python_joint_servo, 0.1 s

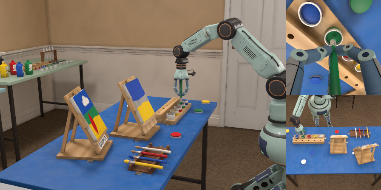R joints 37 32 79 11 63 -136, 442 -324 106, -1 7 -100, -8 99 7, 6, tips 0 -11 145, 10 6 145, -9 5 145. Torso joints 177. Base. Camera 427 1634 608, 12 -96 -25, -99 -12 -1
arm.servo_j([0.648, 0.565, 1.385, 0.186, 1.099, -2.378])
arm.gripper.move(0.006)
arm.move_thumb(0.000, -0.011, 0.145)
arm.move_index(0.010, 0.006, 0.145)
arm.move_middle(-0.009, 0.005, 0.145)
torso.move(0.177)
base.move(0.000, 0.000, 0.000)

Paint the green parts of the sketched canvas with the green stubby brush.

arm.servo_j([0.651, 0.552, 1.374, 0.186, 1.125, -2.377])
arm.gripper.move(0.010)
arm.move_thumb(0.000, 0.008, 0.133)
arm.move_index(-0.013, -0.008, 0.126)
arm.move_middle(0.013, -0.008, 0.127)
